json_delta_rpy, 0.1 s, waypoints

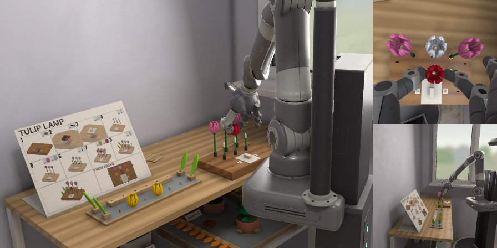R 369 -313 944, 39 -21 -90, -37 -93 6, 29, tips 0 -27 176, 30 95 176, 0 25 178, -30 95 176. Base. Camera -342 1381 1608, 45 -83 -33, -89 -46 -6

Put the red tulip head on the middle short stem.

{"arm": {"position": {"x": 0.0, "y": 0.1, "z": -7.2}, "rotation": {"roll": 0.1, "pitch": -0.1, "yaw": 0.2}, "grip": 0.10, "thumb": {"thumb_x": 0.0, "thumb_y": 6.7, "thumb_z": -2.3}, "index": {"index_x": 0.0, "index_y": -0.4, "index_z": 0.2}, "middle": {"middle_x": 0.0, "middle_y": -10.9, "middle_z": -3.6}, "ring": {"ring_x": 0.0, "ring_y": -0.1, "ring_z": 0.1}}}
